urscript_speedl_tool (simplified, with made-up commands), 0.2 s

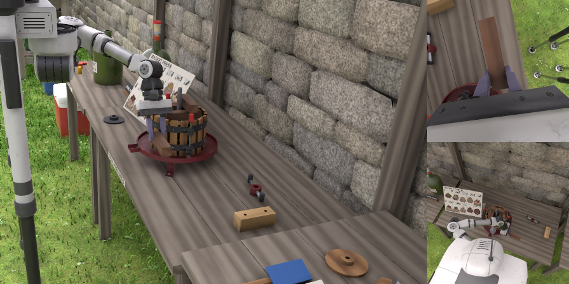R -142 618 1450, 17 90 -39, -92 0 -39, 31. Base. Camera 794, 3 40 92, 100 -7 0

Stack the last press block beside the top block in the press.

speedl(in_tool([-0.111, -0.080, -0.197, 0.02, 0.00, -0.04]), a=5)
rq_move(255)
set_base([0.000, 0.000, 0.00])
